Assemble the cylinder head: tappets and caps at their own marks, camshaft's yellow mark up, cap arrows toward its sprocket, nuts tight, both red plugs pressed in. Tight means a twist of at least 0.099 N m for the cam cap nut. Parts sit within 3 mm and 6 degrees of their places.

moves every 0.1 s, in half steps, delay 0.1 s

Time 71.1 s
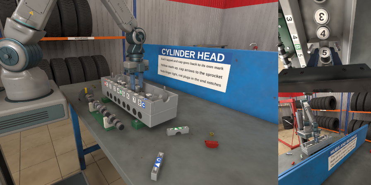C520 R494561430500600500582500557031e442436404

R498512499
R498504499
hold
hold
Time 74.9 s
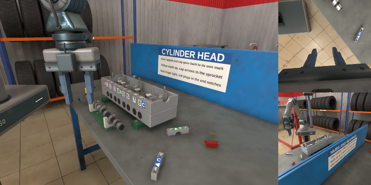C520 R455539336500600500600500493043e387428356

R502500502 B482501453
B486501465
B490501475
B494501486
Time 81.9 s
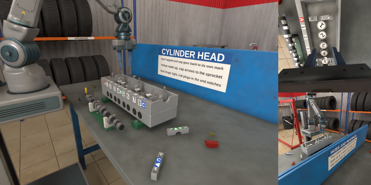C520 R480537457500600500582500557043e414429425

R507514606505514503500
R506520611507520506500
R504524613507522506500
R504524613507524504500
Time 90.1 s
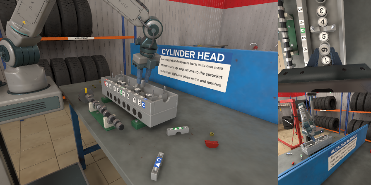C520 R501550421484596525582499557031e436447394

R500512502502500502500
R499526504501500504500
R499542504
R502544502500500502500
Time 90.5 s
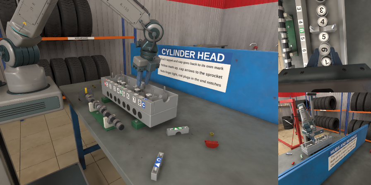C520 R501554422482595525582500557031e438450394

R500538502
R500528500
R500524500
R500522502
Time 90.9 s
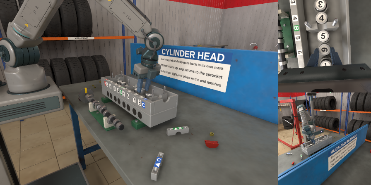C520 R501561422482595525582501557031e441453393

R500512502
hold
hold
R498500502500500500512
hold
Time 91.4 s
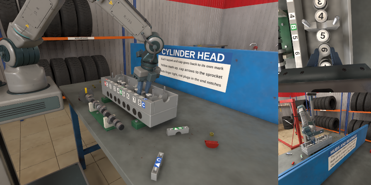C520 R501563422482595525582501557031e442454393

hold
hold
R500496500
R500482500
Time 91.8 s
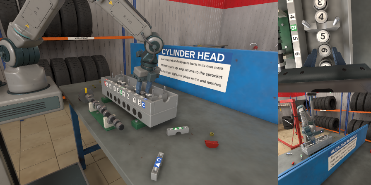C520 R500562422482595525582501557043e442454393

R498462500
R488438498498500498500
R472420498496500497500
R445424497491500494500
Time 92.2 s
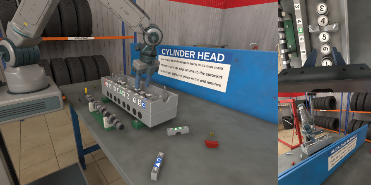C520 R498551422483596524582500557043e435447395

R422442494487500491500
R404472493487500491500
R395498493487498491507
R397522493487498491500
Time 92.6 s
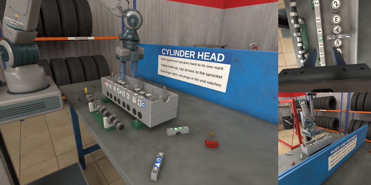C520 R477545420490599514582500557050e417432401

R400536492487500491500
R404548491487500493500
R408556491487500493500
R417562495487500491500
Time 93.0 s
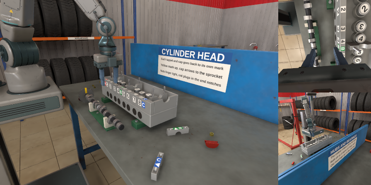C520 R459554419496600506582500557050e407426406

R429564496489500492500
R452554496
R474540497498500500500
R490522498
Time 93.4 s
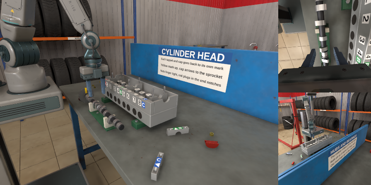C520 R448565418499600501582500557050e410427408

hold
hold
hold
R502514502498500500500
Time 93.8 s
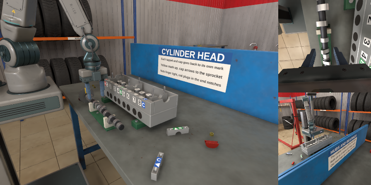C520 R448566418499600501582500557050e410428408

R499530506
R499548506
R500556502500500498500
R500550500
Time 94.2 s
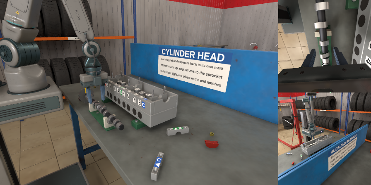C520 R448574418500600500582500557050e420432410

R500534502
R500518500
R500506500
hold
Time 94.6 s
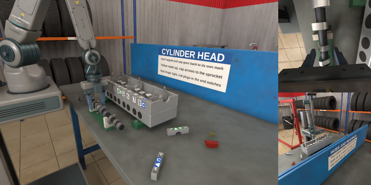C520 R448579418500600500582500557050e426435412

hold
R500500500500500500471
R500500500
hold
hold
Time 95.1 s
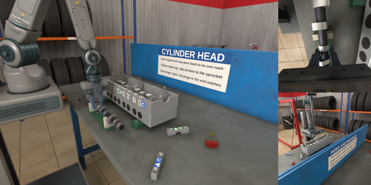C520 R448579418500600500582500557021e426435412

hold
R500500498
R503500496
hold
hold
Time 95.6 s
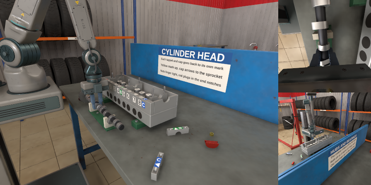C520 R448579418500600500582500557021e426435412

R502500498500500500479
hold
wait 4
R502490498
R502480498
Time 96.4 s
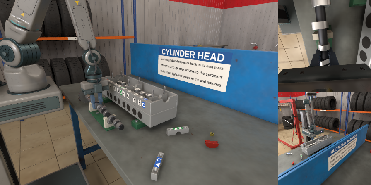C520 R448579418500600500582500557021e425435412

R502460498
R500442500
R504416503
R509408506496500497500
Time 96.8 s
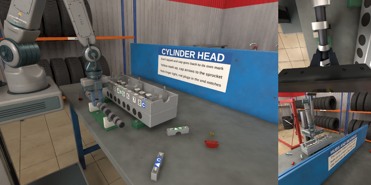C520 R448572418499600501582500557021e415430408

R518404510495500497500
R525408517495500497500
R536408524495500495500
R543412529
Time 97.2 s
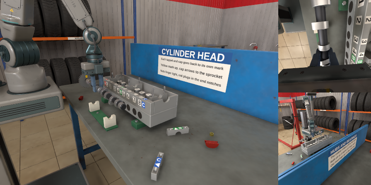C520 R452555421500600499582500557021e400423412

R552420535497500495500
R559430541495500495500
R565440544
R568448547496498497500
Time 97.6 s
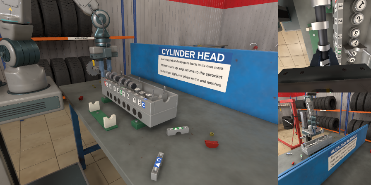C520 R463541428502600496583500556021e399423415

R572462549496498497500
R571476551495500495500
R564494548
R555508540
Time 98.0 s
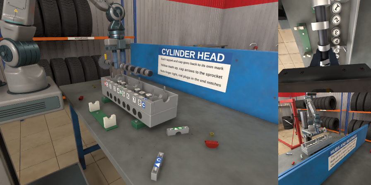C520 R478536439504600494582500557021e410427416

R540520526498498498500
R523522515
R509516508
R502508502
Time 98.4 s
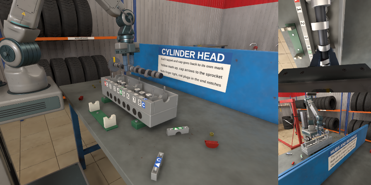C520 R485543444504600493582500557021e419431417

hold
hold
hold
R498488500498500498500
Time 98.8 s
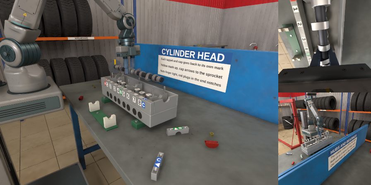C520 R486544444505600493582500557021e420431417

hold
hold
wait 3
R496486497
hold
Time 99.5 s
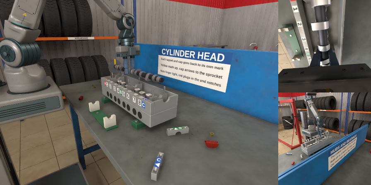C520 R486545444505600493582500557021e420431417

hold
hold
R498502502
R496516501500500500500
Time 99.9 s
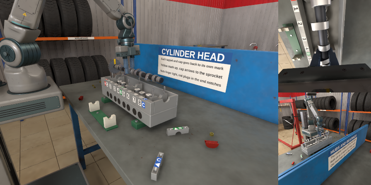C520 R485545444505600493582500557021e420432417

R494528501
R496530499
R496528499500500500500
R498524502
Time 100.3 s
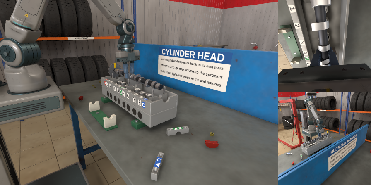C520 R485553444504600494582500557021e425435417

R498516500
R498508500
R498504500
R498504500
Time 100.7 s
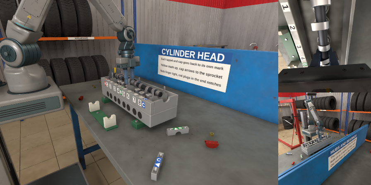C520 R485558444504600494582500557021e428437418

hold
hold
hold
R498502500502500500523
hold
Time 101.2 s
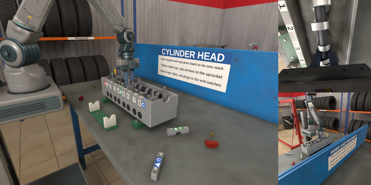C520 R485560444505600494582500557021e429437418

hold
hold
R498498500
R498480500
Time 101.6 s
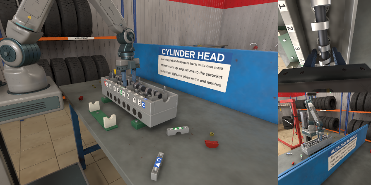C520 R485560444504600494582500557044e429437418

R500460500
R500434498
R500420492500502500500
R507424465500508500500
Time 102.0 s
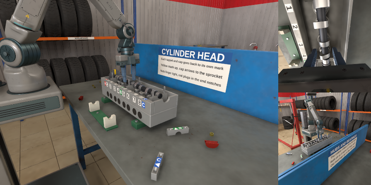C520 R485550444504600494582500557044e421432416

R514442433500518502500
R521466406502538502500
R524484393502558500500
R525498387502572500500
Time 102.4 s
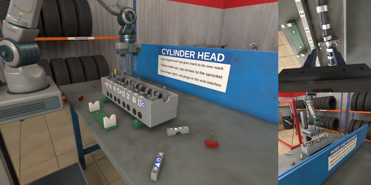C520 R488540429503600494592500540044e417430412

R526508385502578500500
R525514387502580500500
R525518387502582500500
R525522389502582500500
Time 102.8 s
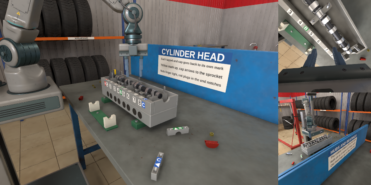C520 R493541405499600495599500485044e421433406

R525526389502580498540
R524530391500578498540
R524532393500578498540
R525536395500580498518
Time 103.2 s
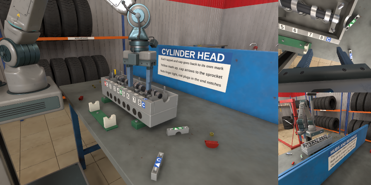C520 R498547382497600497574500433086e429440399

R526538393500580498500
R524544395500578498500
R523548398501578496500
R522554400501578496500
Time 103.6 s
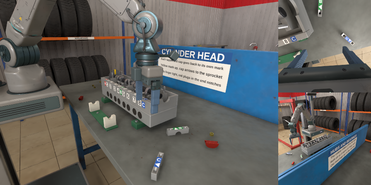C520 R503556360497600499525500403100e438451391

R523560405500576498500
R520570414500568498500
R516574430498556498500
R509562455498534498500
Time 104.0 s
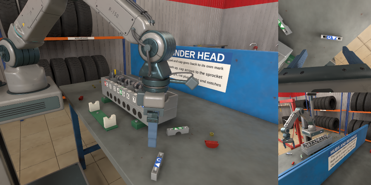C520 R508569341499600501473500404100e446467382

R506546481
R501524494
R500508498500500500500
hold
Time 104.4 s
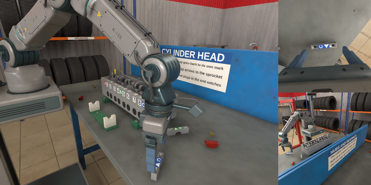C520 R509578337499600500464500407100e449472380

hold
R502508502498500498500
R505518505
R505532505
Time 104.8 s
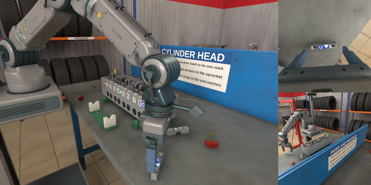C520 R509579337500600500464500407100e449472380

R504538501
R500536500
R500524500
R500512500
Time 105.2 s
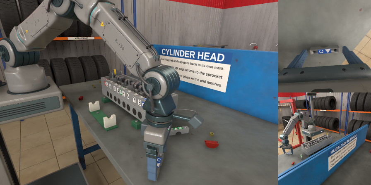C520 R510586338500600500464500407100e451477379

R500504500
hold
R500500502500500498460
R500500500500500498460
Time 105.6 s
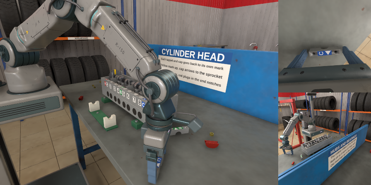C520 R510587338500600500464500407098e451477379

R498498500500500500460
R500498500500500500490
R500498500500500500490
R500500500500500500490
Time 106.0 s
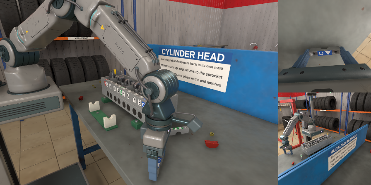C520 R510587338501600500464500407083e451476379

hold
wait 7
R502500502
hold
hold
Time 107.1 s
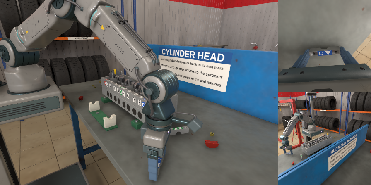C520 R510587338501600500464500407083e451477379

hold
R499482504
R501462515
R505438538500506500500
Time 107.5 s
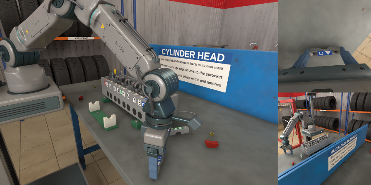C520 R510583339501600500464500407083e450474381

R506428560500512500500e485440542
R509422577500520502500e485436554
R510422584500526502500e487440565
R511424588500530502500e486446569
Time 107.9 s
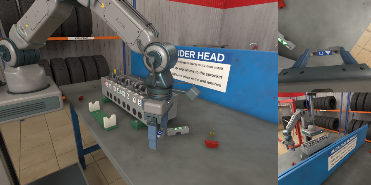C520 R512568353500600499451499413083e447461391

R510428592500530500500
R509430594500530500500
R509432596500530500500
R511434596500530502500
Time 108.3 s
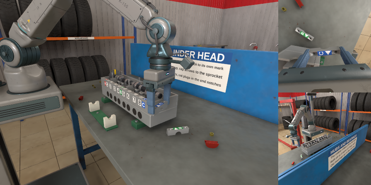C520 R514553373500600499433499425083e443451406

R511438596500530502500
R511446598500528502500
R509456594500524500500
R508476573500516500500
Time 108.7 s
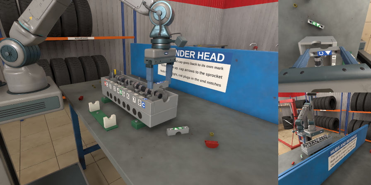C520 R516541393499600498420498440083e440446418

R505498544
R502506519502502500500
R501504506
hold
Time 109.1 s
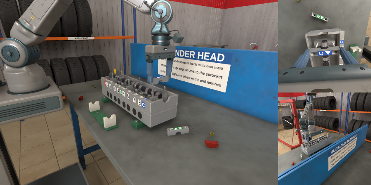C520 R517541399499600499418498443083e440446421

hold
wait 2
R498510500500500498500
R498522502503500496500
R498528502
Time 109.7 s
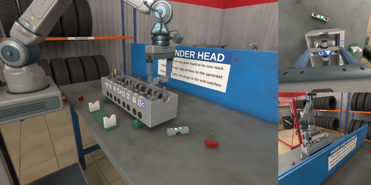C520 R517543399500600499418499443083e440446420

R500526500
R500526500
R500524500
R500524500
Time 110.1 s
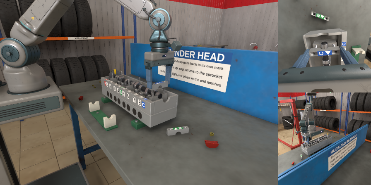C520 R516548399500600500418500443083e442448420

R500524500
R500524500
R500520500
R500512500
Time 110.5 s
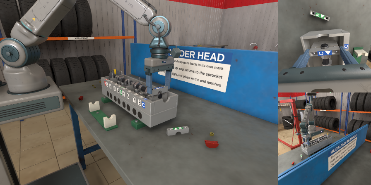C520 R516554399500600500418500443083e443450420

hold
hold
hold
R500500500500500500513
hold
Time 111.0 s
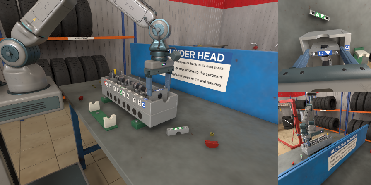C520 R516555399500600500418500443083e444450420

hold
hold
R500492498
R501476496
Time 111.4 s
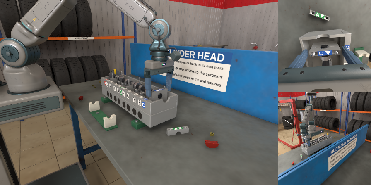C520 R517554399500600500418500443096e444450420

R511460486502502500500
R525448468504508503500
R539460449507514504500
R548484436509518506500
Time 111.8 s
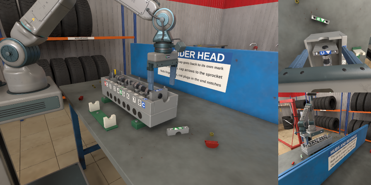C520 R521545393499600502415500447096e445451416

R548520434513522507504
R544554444515526507500
R533580458515526507500
R524594474513526505500
